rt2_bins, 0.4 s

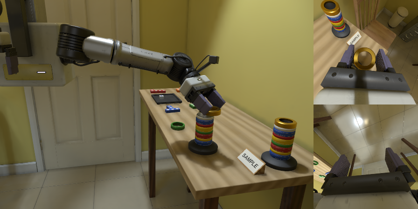R 441 84 275, 0 0 -100, 0 -100 0, 94. L 466 720 172, 62 54 -57, 65 -76 0, 57. Base. Camera 1143 534 394, -95 3 -31, 3 100 1

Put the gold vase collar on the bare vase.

0 128 128 128 128 128 128 0 89 125 126 129 128 95 135 128 128 128
